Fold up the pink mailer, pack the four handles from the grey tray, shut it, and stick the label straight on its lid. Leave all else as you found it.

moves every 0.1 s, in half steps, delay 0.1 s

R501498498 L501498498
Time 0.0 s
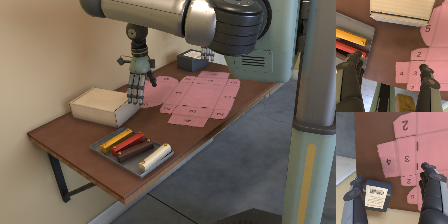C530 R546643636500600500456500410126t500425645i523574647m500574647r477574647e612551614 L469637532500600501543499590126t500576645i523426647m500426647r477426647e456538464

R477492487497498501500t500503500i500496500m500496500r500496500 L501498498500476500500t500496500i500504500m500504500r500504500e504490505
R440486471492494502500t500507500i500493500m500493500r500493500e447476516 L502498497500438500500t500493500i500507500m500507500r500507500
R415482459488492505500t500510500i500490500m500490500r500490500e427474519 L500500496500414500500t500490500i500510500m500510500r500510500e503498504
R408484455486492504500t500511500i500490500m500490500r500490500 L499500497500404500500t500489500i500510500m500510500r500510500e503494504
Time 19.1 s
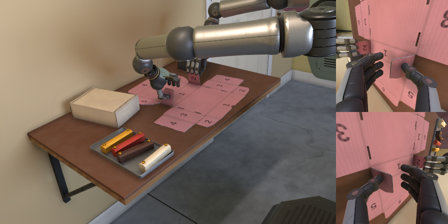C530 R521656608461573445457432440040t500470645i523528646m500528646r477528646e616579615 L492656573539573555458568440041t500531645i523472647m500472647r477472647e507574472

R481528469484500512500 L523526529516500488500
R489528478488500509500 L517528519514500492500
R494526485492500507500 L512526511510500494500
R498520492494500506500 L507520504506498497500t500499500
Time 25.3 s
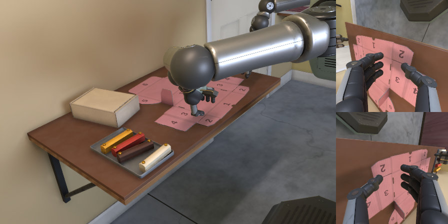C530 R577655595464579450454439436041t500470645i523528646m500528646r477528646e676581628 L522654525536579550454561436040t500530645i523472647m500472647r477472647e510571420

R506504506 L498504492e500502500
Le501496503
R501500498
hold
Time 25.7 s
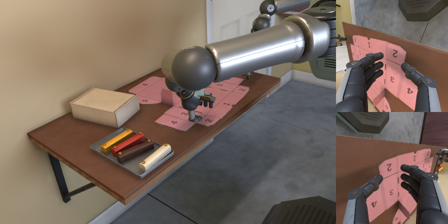C530 R579658598464579450454439436041t500470645i523528646m500528646r477528646e678581628 L520657523536579550454561436040t500530645i523472647m500472647r477472647e510571418

hold
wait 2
R498498499
hold
hold
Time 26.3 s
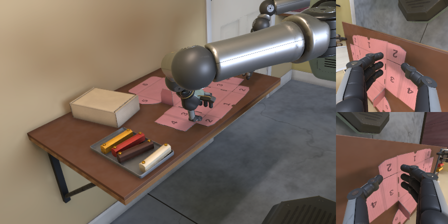C530 R579658598464579450454439436041t500470645i523528646m500528646r477528646e677581628 L520657523536579550454561436040t500530645i523472647m500472647r477472647e510571418

hold
R499524506 L501526498
R495548513 L499550497502498501500
R493548508e479514500 L500550500
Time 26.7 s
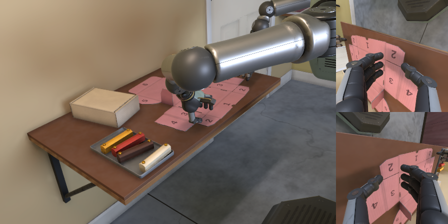C530 R578662599464579450454439436041t500470645i523528646m500528646r477528646e676582628 L520661523536579550454561436040t500530645i523472647m500472647r477472647e510572419

R496530500499500502500 L503532502
R499514497 L504514500500500500500
R502508497500500500500 Lt500504501
Rt500496501 Lt500506502
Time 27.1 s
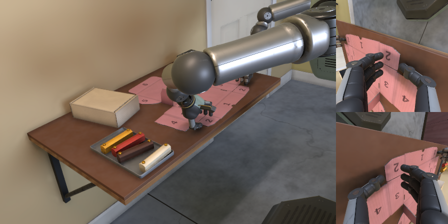C530 R577666600464579450454438436036t500474644i523528646m500528646r477528646e674584628 L520666523535579551454561436035t500525643i523472647m500472647r477472647e510574420

Rt500494501 Lt500507502
Lt500509503
R497504489t500492502 L509506505t500510503
R493504484t500492502 L514506512t500511503
R490504481t500491502 L516508516t500511503
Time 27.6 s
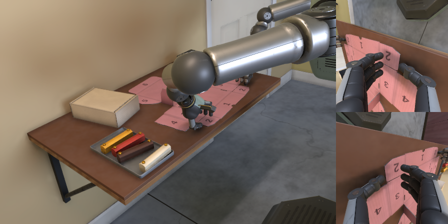C530 R577667599464579450454439436036t500474644i523528646m500528646r477528646e673584628 L520666524535579550454561436035t500525644i523472647m500472647r477472647e510574421

R490506481 L515508515t500512503
R492506482t500491502 L516508513t500513503
R492504482t500491502 L517506514t500513503
R491498483t500492503 L516502513t500512503
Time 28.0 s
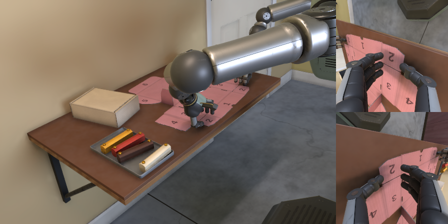C530 R575666597464579451454439436039t500471644i523528646m500528646r477528646e672584628 L522665526534579550454561435038t500528644i523472647m500472647r477472647e509575423

R494492485 L513494510
R496482486t500497502 L511486509
R496472486t500500501 L511476509t500504501
R493462484t500504500 L515464511t500500501
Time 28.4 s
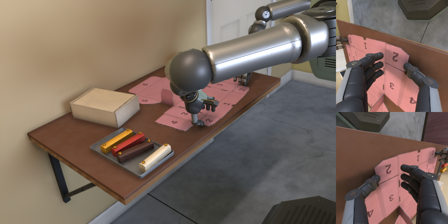C530 R574664595465580451453439436048t500462646i523528646m500528646r477528646e672584628 L523663528535580550454560435048t500538646i523472647m500472647r477472647e509574424

R490456481t500507500 L516456513t500495500
R487456474t500510499 L519456520t500490499
R481460469t500513499 L521460528t500486499
R477468464t500515498 L526468535t500482498
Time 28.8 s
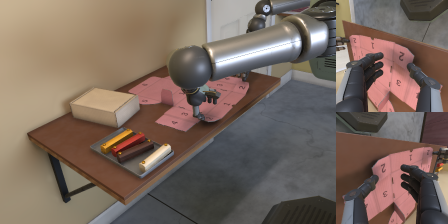C530 R573656593464580451453440436051t500459647i523528646m500528646r477528646e671582629 L525655530535580550454560435056t500545647i523472647m500472647r477472647e509572423

R473476458t500517498 L530474540t500478497e490492531
R476486461t500518497 L530482537t500475497
R484498475t500513498 L523492529t500474496
R506504506 L503502499t500482497
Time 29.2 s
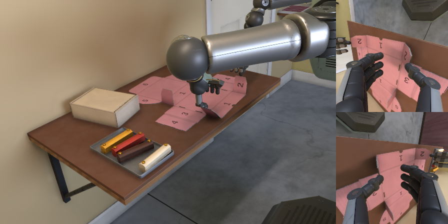C530 R568648587465580452453440435035t500475644i523528646m500528646r477528646e667580629 L529648535534580549453559435044t500534645i523472647m500472647r477472647e507568428

R526504528t500499501 L484506471
R536518538t500496502 L474518453t500503501
R536534543t500492502e526496499 L468534450t500510502
R532540541t500492501e520502497 L472540457t500511503
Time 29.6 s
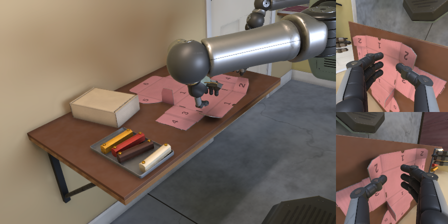C530 R571650590464579450454439436031t500479643i523528646m500528646r477528646e671581629 L527649533535579550454561436028t500518642i523472647m500472647r477472647e509570423

R524534534t500493501e513504498 L476534466t500508502
R516520520 L487520479
hold
R501498498
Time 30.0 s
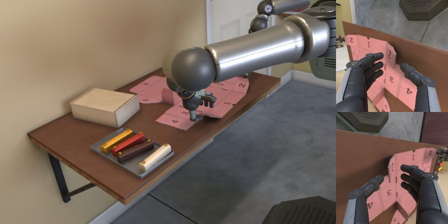C530 R577658599464579450454438436039t500472645i523528646m500528646r477528646e675581628 L521657524536579550454562436038t500528645i523472647m500472647r477472647e510572419

Lt500501500
hold
hold
L500498500
L499498502
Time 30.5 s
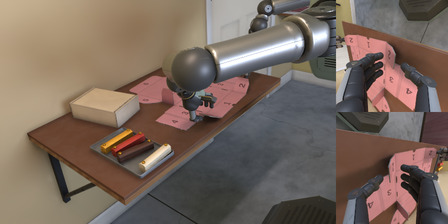C530 R577658599464579450454438436040t500471645i523528646m500528646r477528646e675581628 L521657524536579550454562436039t500529645i523472647m500472647r477472647e510572419

hold
hold
hold
R503512502 L504512500
R505526503 L507524504
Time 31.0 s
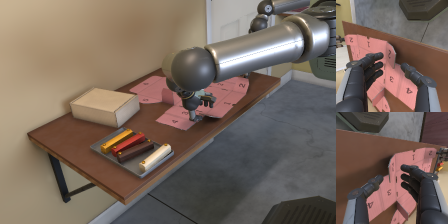C530 R577658599464579450454438436040t500471645i523528646m500528646r477528646e675581628 L521657524536579550454562436039t500529645i523472647m500472647r477472647e510572419

R504532505 L508530507
R501528503 L509528509
R491518483 L518516521
R478502465 L527502533
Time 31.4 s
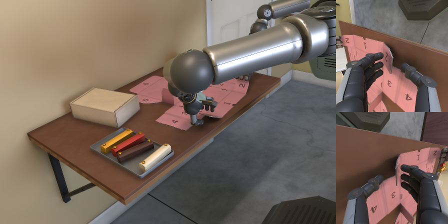C530 R577663600464579450454438436040t500471645i523528646m500528646r477528646e674583628 L522662526536579550454562436039t500529645i523472647m500472647r477472647e509574422

R472482457 L531482538e487496539
R471466458 L531468538
R470460456 L534460542
R470466451496500503500 L535466545504500497500
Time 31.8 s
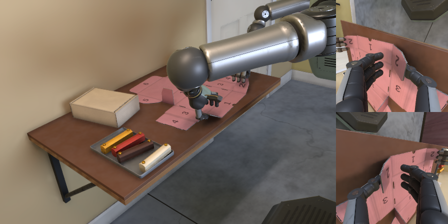C530 R571661592464579450454438436040t500471645i523528646m500528646r477528646e670584628 L528661534536579550454562436040t500529645i523472647m500472647r477472647e508574428

R465478448490500506500 L536478550508500493500
R465492448485500510500 L538492551515500490500
R468508455483500514500 L535510545518500487500
R474522460483500514500 L530522537518500487500
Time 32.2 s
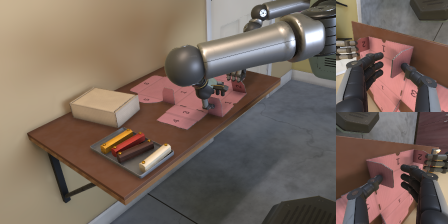C530 R564657581461574445456433440041t500469645i523528646m500528646r477528646e665586628 L536656545539574555457567440040t500530645i523472647m500472647r477472647e506576434

R480530470484500512500 L522530526516500488500e502534517
R488530480488500509500t500501499e492526493 L515530518512500491500
R495526488492500507500 L509526509508500493500
R497518494495500504500 L505518503506500497500
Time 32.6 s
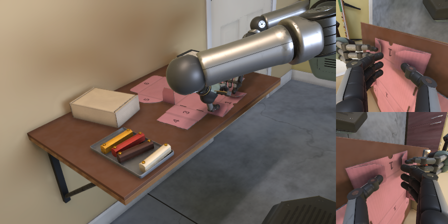C530 R559662574456564437462423448040t500470645i523528646m500528646r477528646e664593626 L540661552545564562463577448040t500530645i523472647m500472647r477472647e507583437

R500514496t500498501 L504514500
R502504497t500495502 L504506497t500506501
R507480504506500494500t500493503 L498480492493500505500t500508502
R515456515515500490500t500492503 L490456481485500510500t500509502
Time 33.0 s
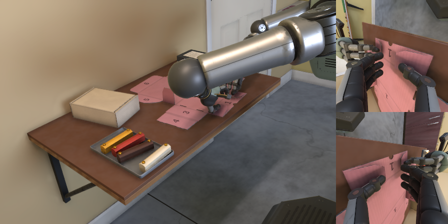C530 R559664574454562436464422449034t500476643i523528646m500528646r477528646e663594626 L541663552545562564464579450034t500524643i523472647m500472647r477472647e507585437

R522444526518500487500t500493502 L480444470482500513500t500507502
R530450533518500487500 L476452461482500513500
R533470544516500488500t500499500 L468470455484500512500t500499500
R533490555513500489500t500502499 L459488450485500510500
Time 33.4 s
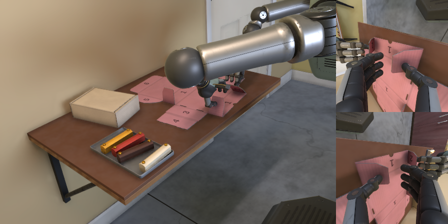C530 R563654579460573444458431441042t500468646i523528646m500528646r477528646e665586628 L537654546540572556458569441042t500532645i523472647m500472647r477472647e506576434

R530500569508500493500 L443500450490502506500e503476479
R525502578505500496500 L432502453495500504500
R516502562t500501500 L448502466
R508502534 L472502480
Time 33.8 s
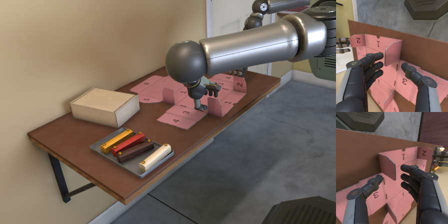C530 R569654594464578450454438437041t500470645i523528646m500528646r477528646e669582629 L525653536536578551454562436041t500531645i523472647m500472647r477472647e507571428

R505500512 L487500490
R503498504
hold
hold
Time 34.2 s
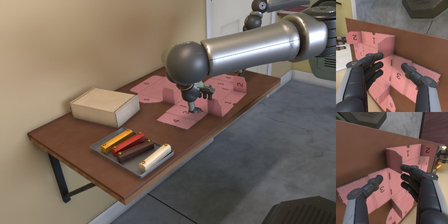C530 R570654599464579450454438436040t500470645i523528646m500528646r477528646e669581629 L521653533536579551454562436041t500530645i523472647m500472647r477472647e508571426

R499510538 L461510492
R496520580502498501500e477492501 L420522483498500499500
R495526598 L404528479
R496524597 L407528478
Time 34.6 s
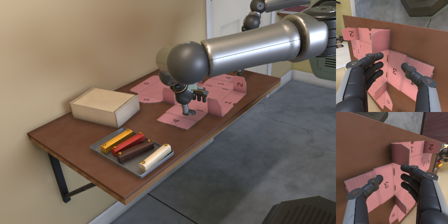C530 R570656607464579450454438436040t500470645i523528646m500528646r477528646e667580629 L512656531536579550454562436041t500530645i523472647m500472647r477472647e508571427

R497524592 L416526478
R498522586 L427526482
R498524561 L455528491
R498526536 L479528497
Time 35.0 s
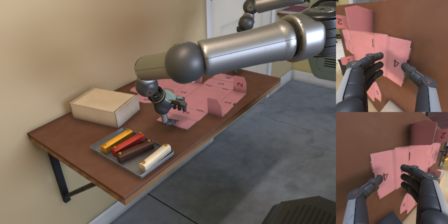C530 R569661626464579449455438436040t500470645i523528646m500528646r477528646e657580629 L495661527536579550455562436041t500530645i523472647m500472647r477472647e506572432

R498524512 L496520500
R500520500 L502514501e499500513
R500514496
Rt500497501 Lt500506502
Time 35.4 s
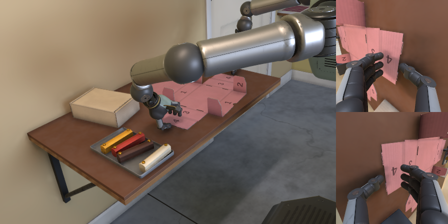C530 R568666633464579450455438435037t500473644i523528646m500528646r477528646e652581628 L490666527536579550454561436035t500525643i523472647m500472647r477472647e506573435

Rt500495501 Lt500507502
Rt500493502 Lt500509503
R498506495t500492502 Lt500510503
R495506488t500491502 L509506508t500511503
R491506483t500490502 L514508512t500512503
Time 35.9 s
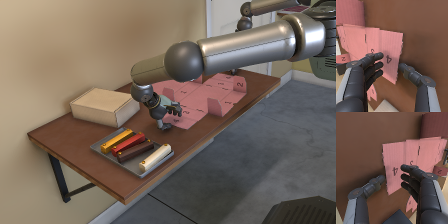C530 R568667633464579450454439435035t500475643i523528646m500528646r477528646e652581628 L490666527535579550454561435035t500525644i523472647m500472647r477472647e506573435

R490506481t500490503 L516508516t500512503
R488506480t500490503 L516508516t500513503
R491508479t500489503 L518508517
R491508479 L517508514t500513502
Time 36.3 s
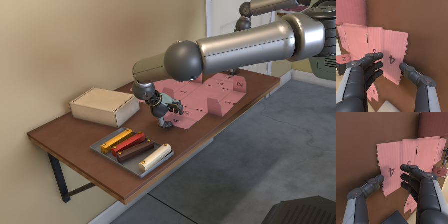C530 R566666630464579451454439435038t500473644i523528646m500528646r477528646e651582628 L492665529535579550454561435037t500527644i523472647m500472647r477472647e506573436

R492502482 L516504513
R494494483 L515496511t500509502
R494484483t500495502 L513484510
R494472483t500498501 L513474510t500503502
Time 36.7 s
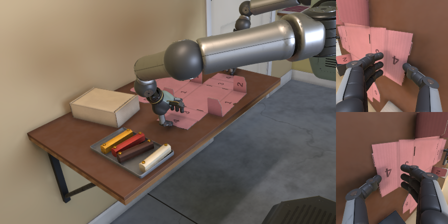C530 R565665629465580451454440435045t500465646i523528646m500528646r477528646e652581628 L493664531535580549454560435046t500535645i523472647m500472647r477472647e506573437

R492462482t500502500 L516462512t500499501
R489456478t500506500 L518456517t500494500
R485458469t500510499 L522458526t500489499
R478466465t500514499 L528466532t500485499
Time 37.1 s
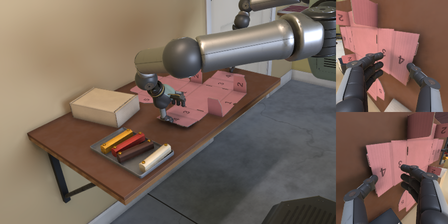C530 R564658626465580451454440435053t500457647i523528646m500528646r477528646e654579629 L495657533535580549454560435055t500545647i523472647m500472647r477472647e506570435

R473478458t500518498 L533476539t500480498
R470488451t500522498 L536486546t500476498
R468500447t500526497 L539498549t500471497
R471514454t500527497e483512497 L536510546t500466496
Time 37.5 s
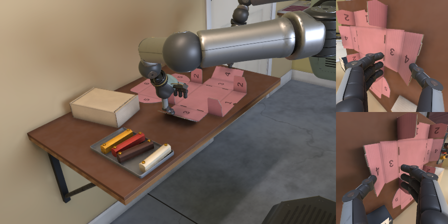C530 R560651622465581453453442434054t500456646i523528646m500528646r477528646e653576629 L498650537533582547454558433060t500550646i523472647m500472647r477472647e505567438

R493524487t500517497 L517520519t500468495
R519506527t500502500 L485504478t500486497
R536490538t500493501 L475488454t500504501e504490468
R538484535t500489502 L477484451t500511503
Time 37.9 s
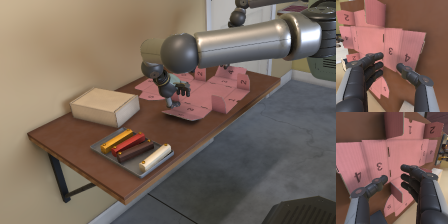C530 R558653620465579450454439435028t500482643i523528646m500528646r477528646e653577629 L499652541536580549454560435028t500518642i523472647m500472647r477472647e505569439

R528470532t500490502 L478470462t500511503
R517458523 L480458475
R508466514 L489466487t500504500
R504486505 L498486495
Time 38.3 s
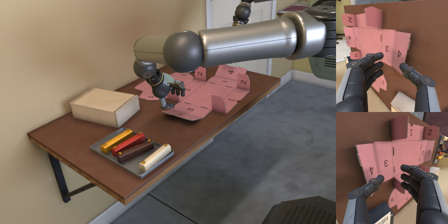C530 R564647627464579450455438436038t500472645i523528646m500528646r477528646e656574629 L495646532536579550454562436038t500527645i523472647m500472647r477472647e506565432

R503496499
Lt500501500
hold
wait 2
R501498498517466523500t500498500i500502500m500502500r500502500 L501498498515534522500t500499500i500502500m500502500r500502500
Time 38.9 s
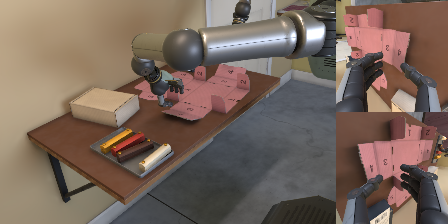C530 R565645628464579450454439436040t500471645i523528646m500528646r477528646e656573629 L494644532536579550454561436040t500530645i523472647m500472647r477472647e506565432

R501498498532430545500t500494500i500505500m500505500r500505500 L501498498533568544500t500495500i500505500m500505500r500505500
R503498499538418551500t500491500i500509500m500509500r500509500 L503498499539582549500
R501500498538418551500t500489500i500511500m500511500r500511500 L503498499538582551500i500505500m500505500r500505500e498478508
R501500498537418553500t500488500i500511500m500511500r500511500 L501498498540582552500t500496500i500505500m500505500r500505500
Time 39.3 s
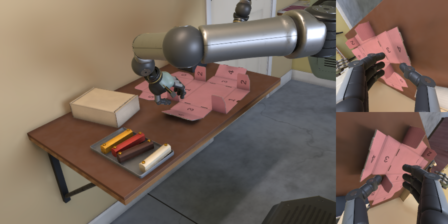C530 R564645628464579450510450414051t500465645i523534646m500534646r477534646e656571630 L494644532536579550416551480032t500526645i523476647m500476647r477476647e506563432

R501498498537416553500 L501498498540584552500t500496500i500505500m500505500r500505500
R504498497538418551500 L501500498538582551500t500496500i500505500m500505500r500505500
R502498497537418553500e494476499 L501498498538582551500t500496500i500505500m500505500r500505500
R501498498539418554500t500499500 L503498499540584552500t500496500i500505500m500505500r500505500
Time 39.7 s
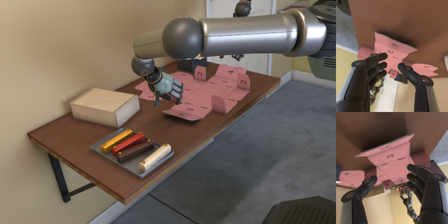C530 R565645627465579449573489432069t500456645i523542646m500542646r477542646e656567630 L494644532536579550412512545023t500522645i523482647m500482647r477482647e506558433

R501498498539418554500 L503498499540584552500t500496500i500505500m500505500r500505500
R503500499537418553500 L501498498538582551500t500496500i500505500m500505500r500505500e498498503
R503498499537418553500 L501498498538582551500t500496500i500505500m500505500r500505500
R501498498538418551500 L501500498540582552500t500496500i500505500m500505500r500505500e499502502
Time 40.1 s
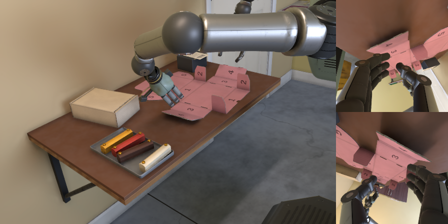C530 R565645628464578449593536490069t500456645i523543646m500543646r477543646e656562630 L494644532536579550459465585013t500518645i523487647m500487647r477487647e507556434

R501498498538418551500 L501498498540582552500t500496500i500505500m500505500r500505500
R501498498537418553500 L502500497538582551500t500496500i500505500m500505500r500505500e498506503
R504500500533424551500 L506498506535576547500t500496500i500505500m500505500r500505500
R516504509519454536500 L528508532522544531500t500496500
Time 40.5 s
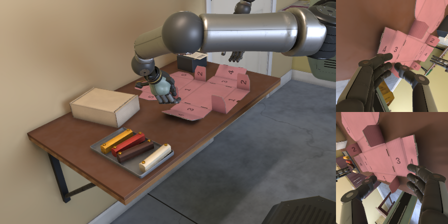C530 R564645628465579449559561553069t500456645i523543646m500543646r477543646e655558629 L494644532536579550530440574003t500514645i523493647m500493647r477493647e507555434

R528510520501486519500 L550512562509508512500t500496500
R535514528491500511500 L564514579501492503500t500496500
R533514527491502509500 L564514579500488500500t500495500
R531514526491502509500 L563518576502488501500t500495500
